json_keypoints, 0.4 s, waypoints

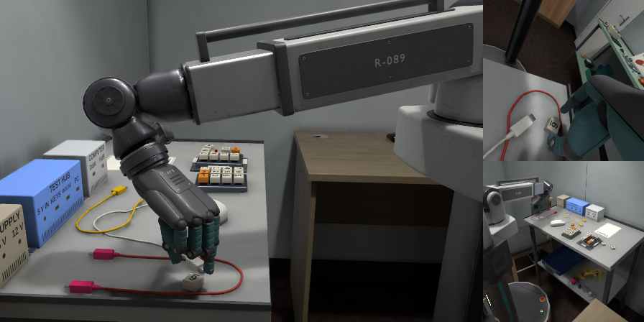R 525 23 40, 0 -1 -100, -70 72 -1, 19, tips 15 21 122, 15 74 123, 6 37 87, -9 32 79, -18 32 70. Base. Camera 622 562 350, -28 -91 -29, -96 29 2
{"arm": {"points": [524.9, 24.5, 160.2, 538.2, 9.2, 40.3, 511.0, 37.1, 40.1], "thumb": [15.3, 21.4, 122.4], "index": [15.3, 74.1, 123.3], "middle": [6.4, 36.7, 86.9], "ring": [-9.1, 31.7, 78.7], "little": [-18.0, 32.1, 69.9]}, "base": [0.0, 0.0, 0.000]}

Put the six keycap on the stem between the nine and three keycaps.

{"arm": {"points": [526.1, 25.7, 154.7, 540.1, 11.2, 34.8, 512.6, 39.5, 34.7], "thumb": [15.4, 21.5, 122.4], "index": [15.2, 74.6, 123.3], "ring": [-8.8, 31.1, 77.3], "little": [-17.7, 32.2, 70.8]}, "base": [0.0, -0.2, 0.000]}
